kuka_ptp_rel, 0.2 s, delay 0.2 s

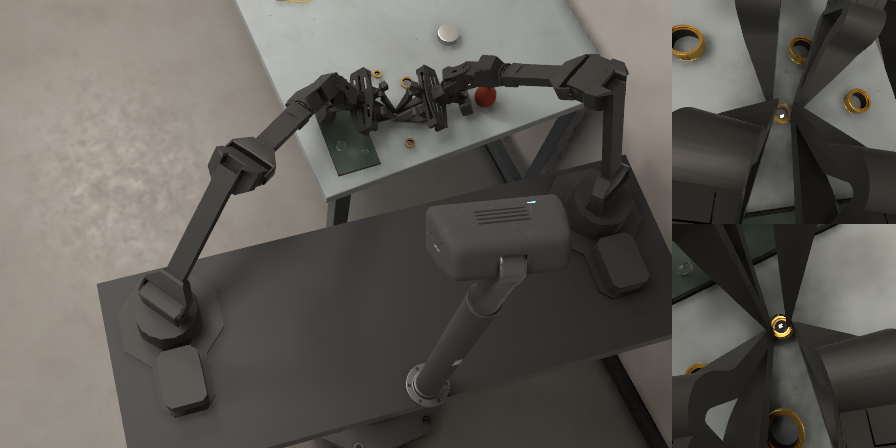R joints 33 21 114 70 34 74, 388 -125 11, 8 69 -72, 99 -13 -1, 16. L joints 50 52 54 -135 -51 -72, 391 -103 23, -13 -70 -70, -98 18 0, 11. Camera -489 350 1705, 36 -14 -92, -27 -96 4

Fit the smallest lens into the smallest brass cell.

R: GRIP(13.8)
L: PTP_REL {A1 -0.09, A2 0.10, A3 0.07, A4 0.54, A5 0.12, A6 -0.68}
L: GRIP(8.9)
